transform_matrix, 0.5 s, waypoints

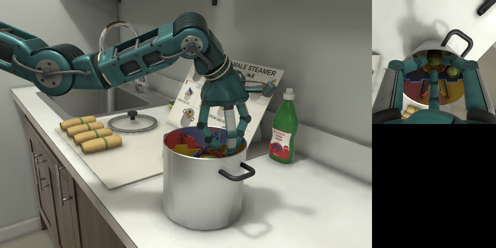R 41 -649 169, -4 -11 -99, -59 81 -6, 32, tips 0 -26 152, 23 13 152, -17 10 151. Camera -593 -561 449, 94 0 -35, 1 -100 2
matrix: -0.810 -0.586 -0.038 0.041 -0.579 0.808 -0.107 -0.649 0.094 -0.065 -0.993 0.169; gripper: 0.032; thumb: 0.000 -0.026 0.152; index: 0.023 0.013 0.152; middle: -0.017 0.010 0.151

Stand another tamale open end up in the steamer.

matrix: -0.666 -0.745 -0.048 0.061 -0.718 0.656 -0.233 -0.625 0.205 -0.121 -0.971 0.221; gripper: 0.047; thumb: 0.000 -0.032 0.153; index: 0.028 0.016 0.153; middle: -0.027 0.015 0.152
